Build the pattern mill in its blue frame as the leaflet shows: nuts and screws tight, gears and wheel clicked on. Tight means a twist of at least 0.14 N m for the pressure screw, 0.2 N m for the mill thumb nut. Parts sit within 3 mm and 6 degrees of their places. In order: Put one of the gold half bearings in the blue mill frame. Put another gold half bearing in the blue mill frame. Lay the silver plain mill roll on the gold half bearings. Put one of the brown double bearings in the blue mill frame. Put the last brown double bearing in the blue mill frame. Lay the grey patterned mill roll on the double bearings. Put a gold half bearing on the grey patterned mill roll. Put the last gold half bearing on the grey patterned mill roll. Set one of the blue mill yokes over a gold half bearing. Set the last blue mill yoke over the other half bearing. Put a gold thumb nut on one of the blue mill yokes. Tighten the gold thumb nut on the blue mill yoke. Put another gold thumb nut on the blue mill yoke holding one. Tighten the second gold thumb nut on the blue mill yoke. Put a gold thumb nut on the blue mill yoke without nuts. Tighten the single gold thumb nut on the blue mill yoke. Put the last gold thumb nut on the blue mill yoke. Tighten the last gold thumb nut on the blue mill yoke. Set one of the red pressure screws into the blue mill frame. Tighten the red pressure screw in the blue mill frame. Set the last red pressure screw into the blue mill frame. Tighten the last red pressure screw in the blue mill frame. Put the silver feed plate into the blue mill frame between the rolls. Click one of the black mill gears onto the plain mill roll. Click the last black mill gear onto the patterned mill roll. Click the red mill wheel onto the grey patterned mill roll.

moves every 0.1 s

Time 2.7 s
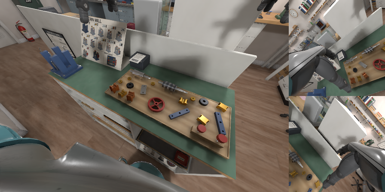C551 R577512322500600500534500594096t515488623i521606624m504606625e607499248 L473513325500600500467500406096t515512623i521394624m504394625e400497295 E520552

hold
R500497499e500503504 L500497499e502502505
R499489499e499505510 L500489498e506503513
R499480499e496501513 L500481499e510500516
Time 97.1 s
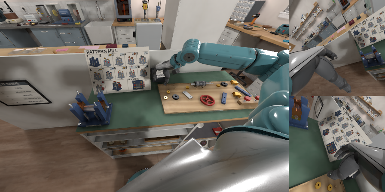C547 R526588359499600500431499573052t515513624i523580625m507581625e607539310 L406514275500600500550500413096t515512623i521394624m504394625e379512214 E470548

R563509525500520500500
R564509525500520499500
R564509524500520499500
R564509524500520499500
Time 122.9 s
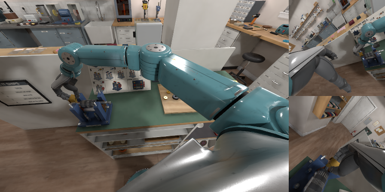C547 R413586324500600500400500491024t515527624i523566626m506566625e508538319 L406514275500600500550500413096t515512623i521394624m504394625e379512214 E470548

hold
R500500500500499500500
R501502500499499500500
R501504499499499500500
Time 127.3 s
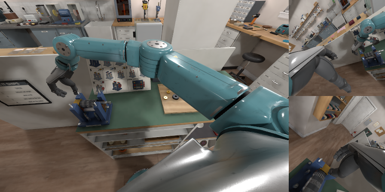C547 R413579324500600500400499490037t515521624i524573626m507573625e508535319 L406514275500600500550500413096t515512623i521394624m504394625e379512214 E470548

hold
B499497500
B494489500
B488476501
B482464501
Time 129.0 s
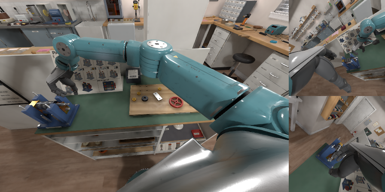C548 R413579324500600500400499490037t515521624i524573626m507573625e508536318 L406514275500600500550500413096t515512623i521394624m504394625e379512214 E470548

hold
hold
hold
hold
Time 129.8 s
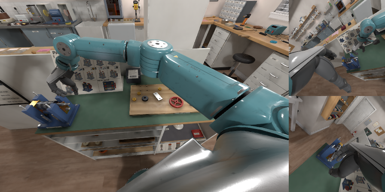C547 R415579325500600500400500490037t515521624i524573626m507573626e510535320 L406514275500600500550500413096t515512623i521394624m504394625e379512214 E470548

R546500515
R558504518500501500500e558501527
R563507520499507500500e565499523
R564508520499514499500
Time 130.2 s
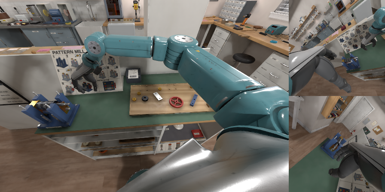C548 R437580332499600500400499494038t515520624i524573626m507574626e533535330 L406514275500600500550500413096t515512623i521394624m504394625e379512214 E470548

R564508520499519499500
R564508520500520499500
R564508520500520499500
R563508520499520499500e560499493
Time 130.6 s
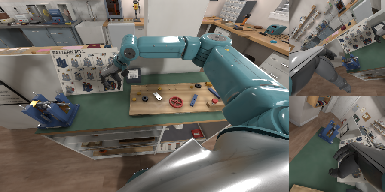C547 R464583340499600500402499522038t515520624i524573626m507574626e560536332 L406514275500600500550500413096t515512623i521394624m504394625e379512214 E470548

R563508520499521500500e558500488
R563508520500521500500e554502484
R563508520500520499500e553503480
R563508520499520499500e548504477
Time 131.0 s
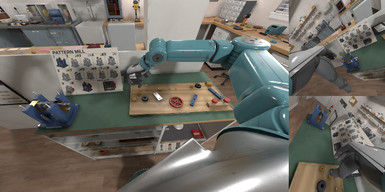C547 R490587349499600500414499550038t515520624i524573626m507574626e584536326 L406514275500600500550500413096t515512623i521394624m504394625e379512214 E470548

R563508520499520499500e545504474
R563508520500520499500e541503472
R564508520500521499500
R563508520500521499500
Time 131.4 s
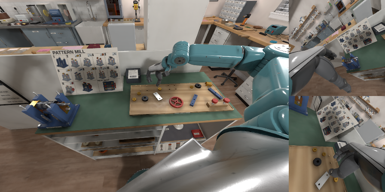C547 R517590357499600500432500573038t515520624i524573626m507574626e602538314 L406514275500600500550500413096t515512623i521394624m504394625e379512214 E470548

R563508520500520499500
R563508520500520499500
R563507520500521500500
R563508520500521500500
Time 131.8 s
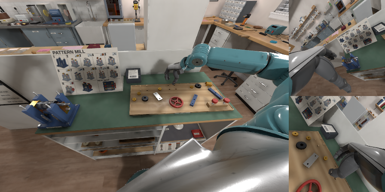C547 R543593366499600500457500590038t515520624i524573626m507574626e614539301 L406514275500600500550500413096t515512623i521394624m504394625e379512214 E470548

R563508520500520499500
R563508520500520499500
R563507521500521499500
R564508520500521499500e506503488 Le500500500
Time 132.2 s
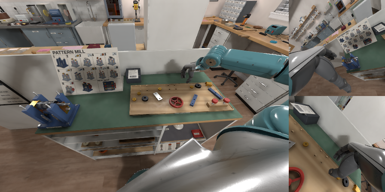C547 R570597374500600499486501599038t515520624i524573626m507574626e619538293 L406514275500600500550500413096t515512623i521394624m504394625e379512214 E470548

R563508520501520499500
R561507520501520500500
R553506517500517500500
R542505513500514499500
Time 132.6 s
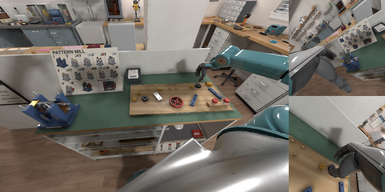C547 R595599382499600500513500599038t515520624i524573626m507574626e620539291 L406514275500600500550500413096t515512623i521394624m504394625e379512214 E470548

R528504509500509499500
R521503507501506499500
R526503509
R536505511500502500500
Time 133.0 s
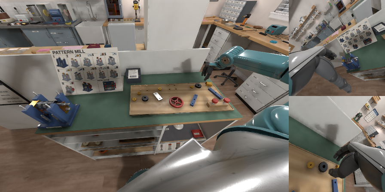C547 R607601386500600500523500597039t515520624i524573626m507574626e619539292 L406514275500600500550500413096t515512623i521394624m504394625e379512214 E470548

R545510514
R547515515
R536518512
R521518507
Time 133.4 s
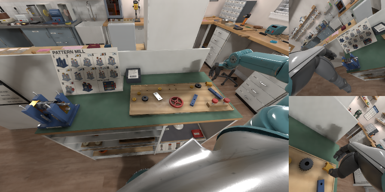C547 R624607391499600499524501597039t515520624i524573626m507574626e616540298 L406514275500600500550500413096t515512623i521394624m504394625e379512214 E470548

R509514503
R504510501
R501506500
hold
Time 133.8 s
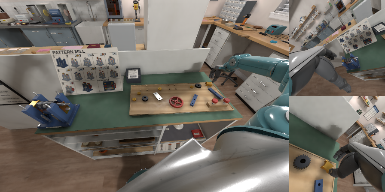C547 R627611392500600500524500597039t515520624i524573626m507574626e615541300 L406514275500600500550500413096t515512623i521394624m504394625e379512214 E470548

hold
hold
hold
R499509501
R499519501
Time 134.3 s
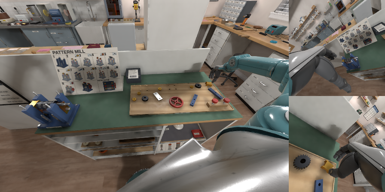C547 R627612392500600500524500597039t515520624i524573626m507574626e615541300 L406514275500600500550500413096t515512623i521394624m504394625e379512214 E470548

R499522501
R499518501
R500513500
R500508500
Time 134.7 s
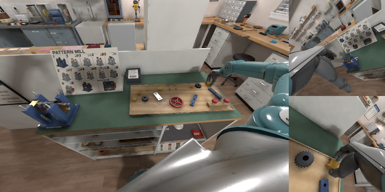C547 R626620392500600500524500597039t515520624i524573626m507574626e612543303 L406514275500600500550500413096t515512623i521394624m504394625e379512214 E470548

R500504500
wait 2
R500500500
hold
Rt500505500i500494500m500494500
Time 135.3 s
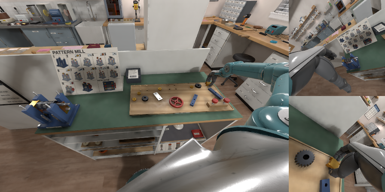C547 R627621392500600500524500597038t515520624i524573626m507573626e612543304 L406514275500600500550500413096t515512623i521394624m504394625e379512214 E470548

hold
Rt500505500i500494500m500494500
Rt500504500i500494500m500494500
Rt500504500i500494500m500497500
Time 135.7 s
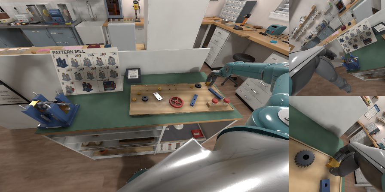C547 R627621392500600500524500597027t515525625i524566626m507566626e612543304 L406514275500600500550500413096t515512623i521394624m504394625e379512214 E470548

Ri499497499m500498499
Rt501512497i499495498m499495497
Rt502519494i499492497m499492496
Rt502520494i499491497m499491497
Rt502520494i498489497m500490497
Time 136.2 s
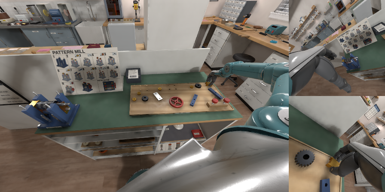C547 R627621392500600500524500597024t515527624i524565625m506566625e612543304 L406514275500600500550500413096t515512623i521394624m504394625e379512214 E470548

hold
hold
R500490500i499489497
R500479500
R500465500
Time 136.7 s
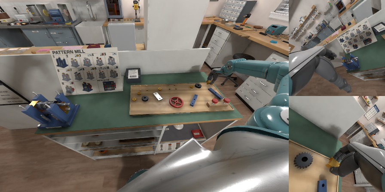C548 R627616392500600500524500597024t515527624i524565626m507565625e613542302 L406514275500600500550500413096t515512623i521394624m504394625e379512214 E470548

R500458500
R501461500500500499500
R500472500
R500486500
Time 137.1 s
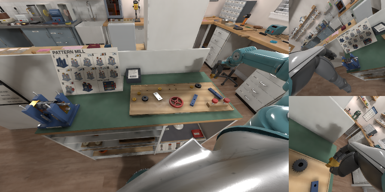C547 R627602392501600500524500597024t515527624i524565626m507565626e616539298 L406514275500600500550500413096t515512623i521394624m504394625e379512214 E470548

R500495500
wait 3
B500501500
B503507500
B509517500
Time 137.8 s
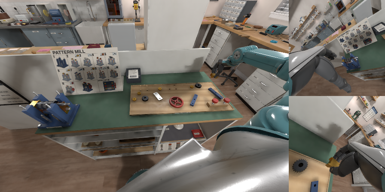C548 R626602392500600500524500597024t515527624i524565626m507565626e615539298 L406514275500600500550500413096t515512623i521394624m504394625e378512214 E470548

B515530500
B520541499
B523548499
B526553499
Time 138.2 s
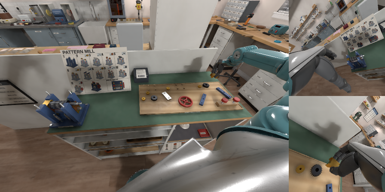C547 R627601392501600500524500597024t515527624i524565626m507565626e616539298 L406514275500600500550500413096t515512623i521394624m504394625e379512214 E470548

B527555500
B526554500
B524549499
B521542499
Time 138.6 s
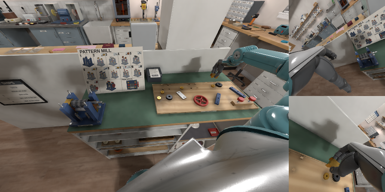C547 R627601392501600500524500597024t515527624i524565626m507565626e617539298 L406514275500600500550500413096t515512623i521394624m504394625e380512214 E470548

B516532500
B510521500
B504509500
hold
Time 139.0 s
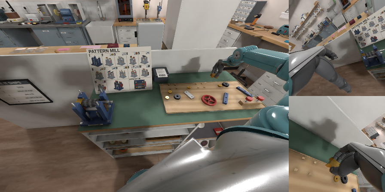C547 R627601392501600500524500597024t515527624i524565626m507565626e617539298 L406514275500600500550500413096t515512623i521394624m504394625e380512214 E470548

hold
hold
hold
hold
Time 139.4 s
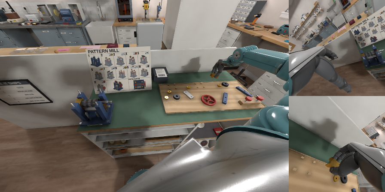C547 R627601392501600500524500597024t515527624i524565626m507565626e616539298 L406514275500600500550500413096t515512623i521394624m504394625e379512214 E470548

hold
hold
hold
R492494497
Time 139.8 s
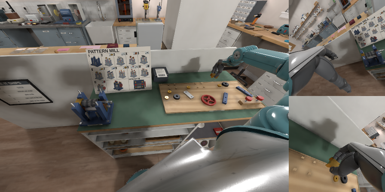C547 R627601392501600500524500597024t515527624i524565626m507565626e616539298 L406514275500600500550500413096t515512623i521394624m504394625e379512214 E470548

R483488494
R466486488
R451488483500499500500
R441490479500495500500
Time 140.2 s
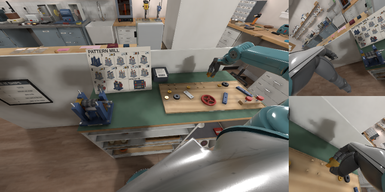C547 R613597388501600500524500597024t515527624i524565626m507565626e619538293 L406514275500600500550500413096t515512623i521394624m504394625e379512214 E470548

R437491478500489500500
R436492477499483501500
R435492478499479501500
R435492477499477500500
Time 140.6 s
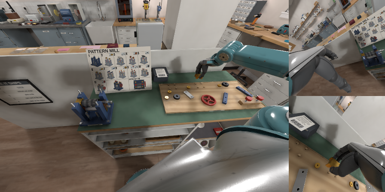C547 R587593379501600501502499600024t515527624i524565626m507565626e621537290 L406514275500600500550500413096t515512623i521394624m504394625e379512214 E470548

R434492477499476500500
R435492478499476501500
R435492478499476501500
R435492477499476501500
